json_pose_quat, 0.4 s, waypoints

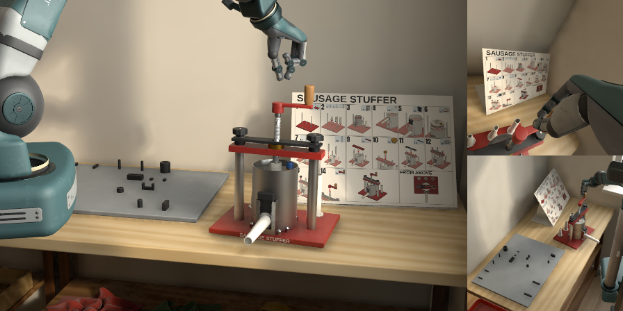R 591 308 1209, 2 23 -97, 97 22 8, 0, tips 15 38 124, 16 55 126, 6 43 75. Base. Camera 202 -1048 1391, 20 95 -25, 98 -20 1
{"arm": {"position": [0.591, 0.308, 1.209], "rotation": [0.063, -0.616, -0.779, -0.098], "gripper": 0.000, "thumb": [0.015, 0.038, 0.124], "index": [0.016, 0.055, 0.126], "middle": [0.006, 0.043, 0.075]}, "base": [0.000, 0.000, 0.000]}

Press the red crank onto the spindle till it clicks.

{"arm": {"position": [0.581, 0.318, 1.186], "rotation": [0.015, -0.529, -0.848, -0.023], "index": [0.016, 0.056, 0.126], "middle": [0.006, 0.044, 0.075]}}
